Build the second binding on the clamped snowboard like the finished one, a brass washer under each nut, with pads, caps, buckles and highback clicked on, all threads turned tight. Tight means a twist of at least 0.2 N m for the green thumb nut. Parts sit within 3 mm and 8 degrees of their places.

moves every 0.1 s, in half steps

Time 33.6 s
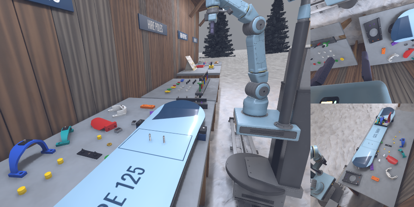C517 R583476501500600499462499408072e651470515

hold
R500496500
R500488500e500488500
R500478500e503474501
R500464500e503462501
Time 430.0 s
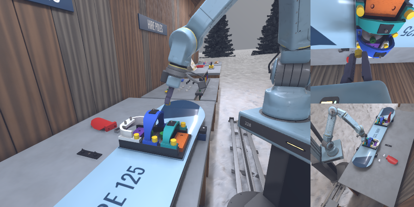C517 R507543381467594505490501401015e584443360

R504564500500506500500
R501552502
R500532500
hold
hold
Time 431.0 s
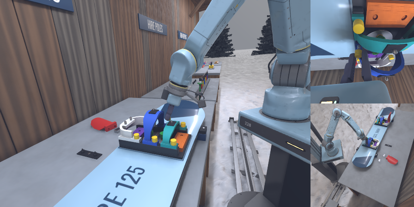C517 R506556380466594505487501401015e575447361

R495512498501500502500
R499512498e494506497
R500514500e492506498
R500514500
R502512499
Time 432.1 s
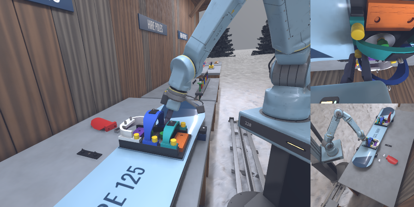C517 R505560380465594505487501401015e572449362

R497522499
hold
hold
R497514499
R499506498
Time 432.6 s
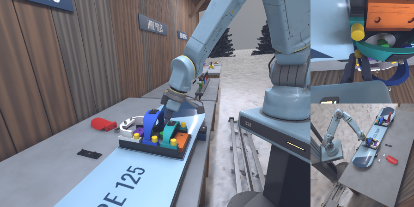C517 R505560380465594505487501401015e572449362

R500498500
R502494499
R502492499
hold
hold
R502492499500500500510
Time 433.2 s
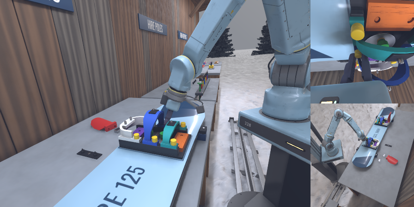C517 R505560380466594505487501401015e572449362

R502492499500498500507
hold
hold
R500498500
R501490497
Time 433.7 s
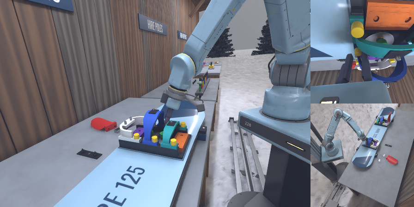C517 R505559380466594505488501401022e573448362

R502482496
R510476497
R511480499
R506490499
hold
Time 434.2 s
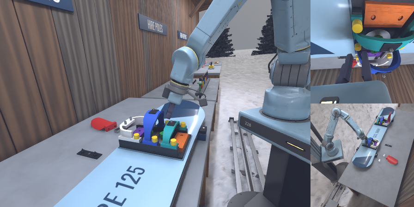C517 R506554379466594505488501401022e577446360

hold
R500474500498500501500
R498446501
R494428506502496499500
R481428511504490495509
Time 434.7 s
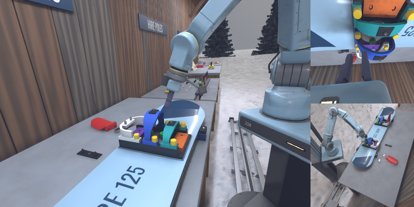C517 R505542380466594505490501400022e583443360

R458446524507478492500
R438470537509464488500e452514525
R427504546510456485500
R423530546510454485500
R423540546510454485500
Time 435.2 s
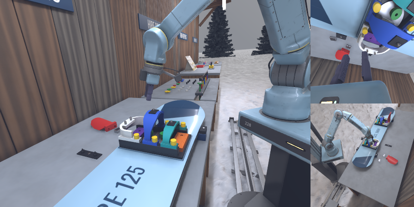C517 R488541391477597503527509404031e570448367

R424544548507454484500
R425546547505454485500
R424546548504454486500
R423548546504454486500
R423548546504454486500
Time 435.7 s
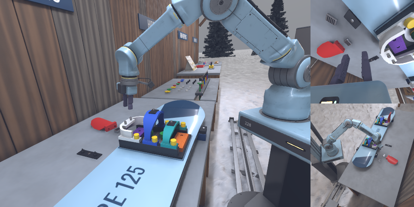C517 R467553404491600501566507425031e546466382

R428554543502456487500
R435558539499460489500
R452564529498470492500
R469564518500480496500e466578526
R483560507499490498500e478558510
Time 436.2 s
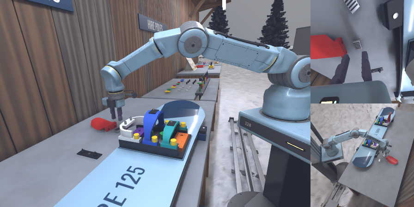C517 R454570412500600500585500447031e531490396

R492552502500496500500
R497532502
hold
hold
hold
R502518496502500499500
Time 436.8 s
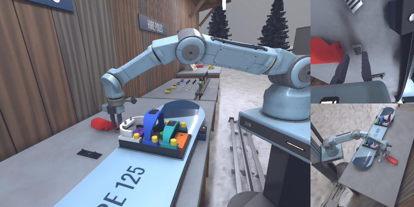C517 R454575412500600500585500448031e529496396

R504532495502498496500
R501534497
R497522502
R497512502
hold
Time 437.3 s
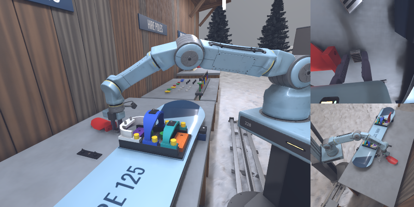C517 R454582412502600501586499449031e528501396

R500500500
R500498500500500500481
R500500500
hold
hold
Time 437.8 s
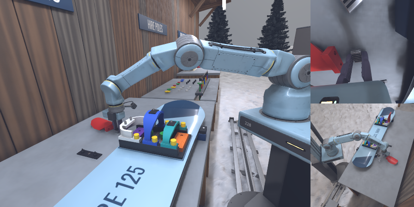C517 R454582412502600501586499449021e528501396

hold
hold
hold
hold
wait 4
R503474501
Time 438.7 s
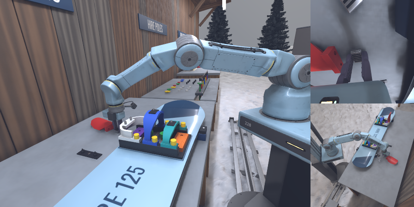C517 R454582412502600501586499449021e528501396

R503444501
R505422497
R509418492
R520418482500498500500
R533424472500496500500
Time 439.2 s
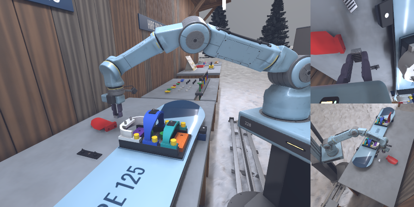C517 R457561409501600501586499449021e532487395

R548430459500496500500e545416458
R561438449500496500500e553414452
R570450442500494500500e559418450
R575460437500492500500
R576466436500494500500
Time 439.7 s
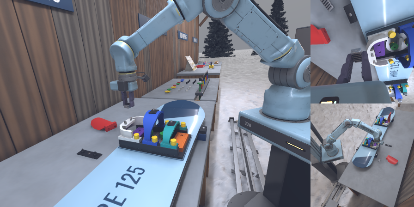C517 R475546395500600501589500454021e547465383

R578466435500494500500
R577466438500494500500
R576466436500494500500
R576466436500494500500
R576470436499494498500e570454474
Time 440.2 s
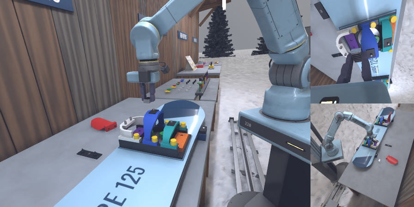C517 R496537377499600501591501459021e566448374

R576476436499494498500e567462476
R573490438500494500500e561468482
R558518453500494500500e538484483
R540544468
R518554483
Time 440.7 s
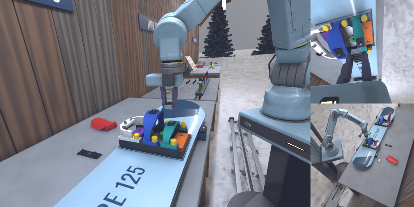C517 R511541365500600500593500463021e578442369

R509552492
R502532499
R500510500
hold
R500500500
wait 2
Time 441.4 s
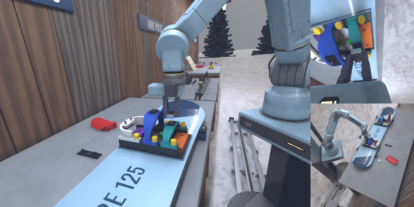C517 R511547364500600500593500462021e576444367

R498510501
R497520499
R497522499
R500516500
R501514502501500502500
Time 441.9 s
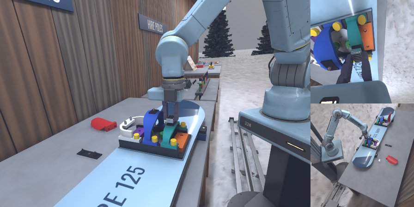C517 R511550364499600500593501463021e574446366

R500520500
hold
hold
R500508500
R500496500
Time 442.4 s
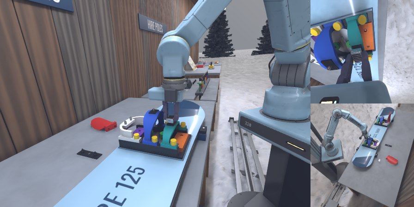C517 R511550364498600501593502462021e574446366

R501484502
R501474502
R500482500
hold
hold
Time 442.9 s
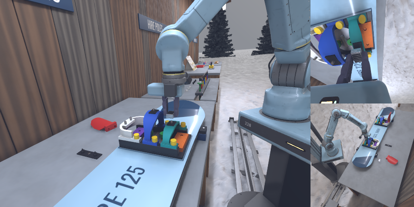C517 R511547364499600501593501462021e576444367

hold
R501510502
R501520502501500497500
R503520501
R502516499
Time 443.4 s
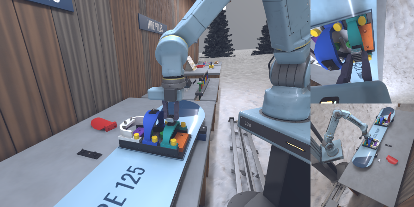C517 R511550364500600501593500463021e574445367

R500514500
R500516500
R500510500
hold
R500506500
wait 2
R500514500
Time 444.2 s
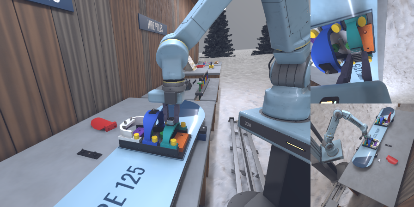C517 R511552365500600501593500462021e573446366

R500522500
R500528500e488514486
R500534500e488516486
hold
R500530500501500497500
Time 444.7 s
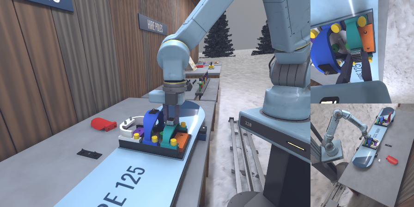C517 R511553364499600501593501462022e573447365

R500518500
R500506500
R500496500
R500486500
R500484500
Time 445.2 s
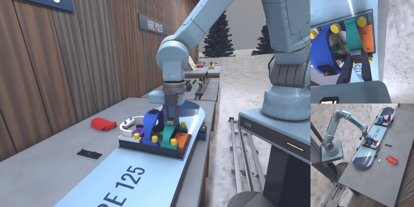C517 R511553364500600501593501462021e573447365

hold
hold
hold
hold
hold
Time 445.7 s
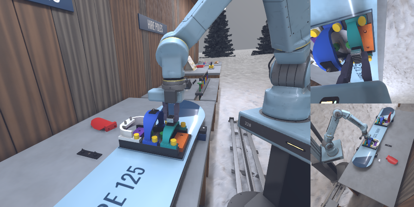C517 R511551364500600501593501462021e574446366

R501504502
R500506500
R500504500
hold
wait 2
R500502500500502500500
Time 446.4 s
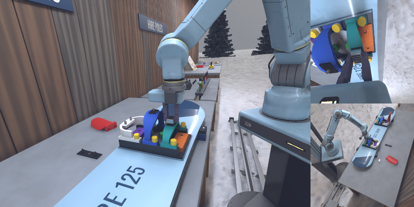C517 R511552365500600501593501462021e573446365

R500506500
R500510500
R500518500
R500526500
R500534500500500500500
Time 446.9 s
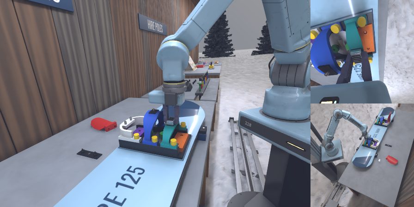C517 R511553365499600501592501462021e573447365

R500540500
hold
hold
R500528500
R500518500
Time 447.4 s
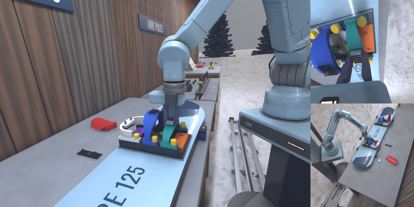C517 R511553365498600501592502462021e573447365

R500516500
hold
hold
R500512500501498497500
R500508500502498495500
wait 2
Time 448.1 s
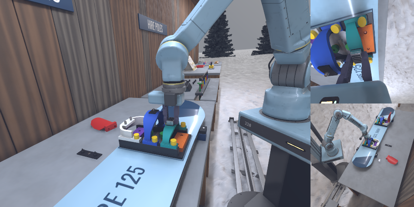C517 R511553365500600501592501462021e572447365

R502508499501498497510
R502508499501498497507
hold
hold
R500506500500500500500
